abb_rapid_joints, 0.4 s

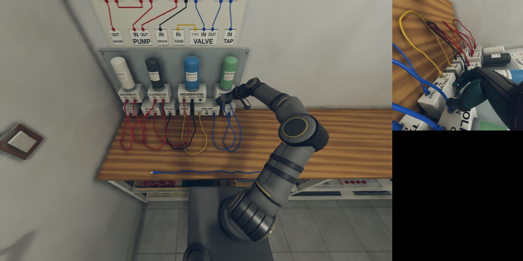R joints 45 48 53 76 8 47 -114, 619 1 1027, 51 -1 -86, 3 100 1, 27, tips 12 20 104, 20 59 105, 5 60 105. Torso joints 573. Base. Head 0 52. Camera 16 158 1538, 61 0 -79, 0 -100 0
MoveAbsJ [45.4,47.8,52.9,76.5,7.7,47.2,-114.2], vmax, fine, tool0;
g_MoveTo 27.1;
Set_thumb [12.5,19.6,104.1];
Set_index [20.2,59.0,105.1];
Set_middle [5.1,59.7,105.1];
Set_torso [572.6];
Set_base [0.0,0.0,0.0];
Set_head [0.0,52.1];

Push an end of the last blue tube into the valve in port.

MoveAbsJ [54.8,29.7,58.4,101.2,19.0,36.4,-99.6], vmax, fine, tool0;
g_MoveTo 26.4;
Set_thumb [12.4,19.7,104.1];
Set_index [19.7,59.6,105.2];
Set_middle [5.0,59.2,105.3];
Set_base [-0.1,0.0,0.0];
